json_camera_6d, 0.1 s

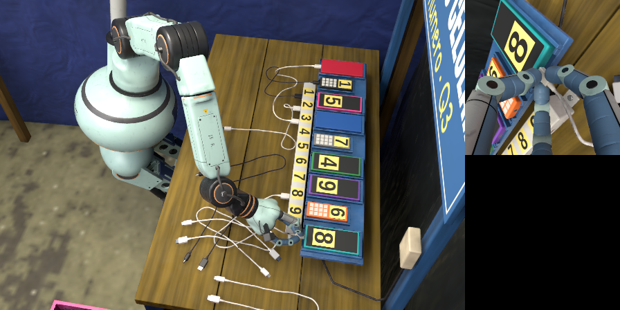R 165 201 1299, 79 47 39, -58 39 72, 7, tips 0 -10 147, 11 5 147, -11 5 148. Base. Camera 1232, -1 -62 -78
{"arm": {"position": [0.165, 0.201, 1.299], "rotation": [-0.181, 0.795, -0.578, -0.582, 0.388, 0.715], "gripper": 0.007, "thumb": [0.000, -0.010, 0.147], "index": [0.011, 0.005, 0.147], "middle": [-0.011, 0.005, 0.148]}, "base": [0.000, 0.000, 0.000]}

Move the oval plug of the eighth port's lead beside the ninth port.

{"arm": {"position": [0.168, 0.203, 1.300], "rotation": [-0.181, 0.795, -0.579, -0.582, 0.388, 0.715], "gripper": 0.016, "thumb": [0.000, -0.010, 0.146], "index": [-0.019, -0.001, 0.128], "middle": [0.019, 0.001, 0.130]}, "base": [0.000, 0.000, 0.000]}
